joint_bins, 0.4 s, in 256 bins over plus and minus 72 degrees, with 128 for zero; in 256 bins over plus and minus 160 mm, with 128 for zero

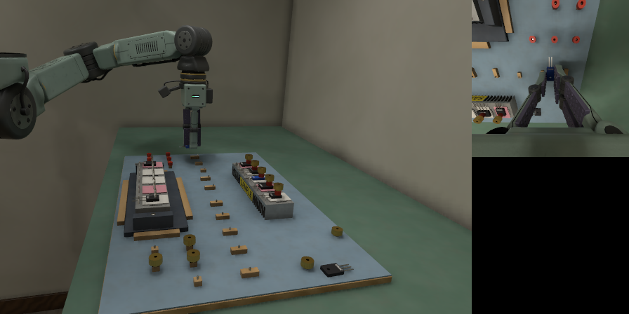R joints -53 102 74 117 72 98 135, 633 -53 73, 0 0 -100, 37 93 0, 13. Torso joints 570. Base. Camera 214 -783 292, 58 76 -29, 80 -60 5

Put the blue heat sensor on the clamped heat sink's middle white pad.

137 136 118 139 114 127 105 18 128 128 128 128
